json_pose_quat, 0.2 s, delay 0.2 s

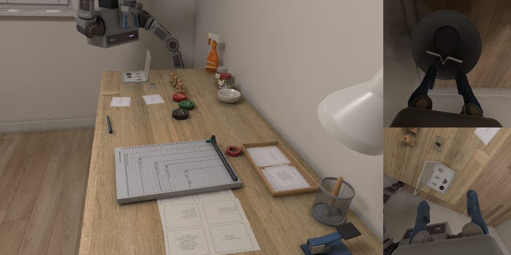R 358 -219 1043, 0 0 -100, 0 -100 0, 72. L 302 314 392, 0 0 -100, -84 -54 0, 34. Base. Camera 1412 -1318 1317, -46 74 -49, 84 54 5
{"right": {"position": [0.358, -0.219, 1.043], "rotation": [0.000, 1.000, 0.000, 0.000], "gripper": 0.072}, "left": {"position": [0.302, 0.314, 0.392], "rotation": [0.001, 0.877, -0.480, 0.000], "gripper": 0.034}, "base": [0.000, 0.000, 0.000]}

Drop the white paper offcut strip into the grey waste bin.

{"left": {"position": [0.300, 0.313, 0.401], "gripper": 0.072}}
